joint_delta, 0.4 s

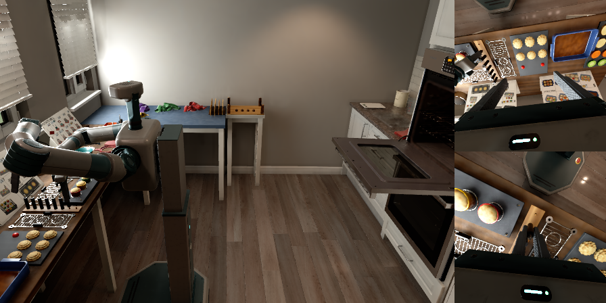R joints 76 21 -84 117 78 -96 78, 479 -22 77, 0 0 -100, -28 96 0, 17. L joints 146 55 -120 132 -74 77 -110, 479 272 356, 33 -1 -94, 1 100 -1, 126. Torso joints 748. Base. Camera -367 1487 1057, -1 -91 -42, -100 1 1

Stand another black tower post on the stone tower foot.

R543579536537565482461483 L500499500501499499502500 B500500500
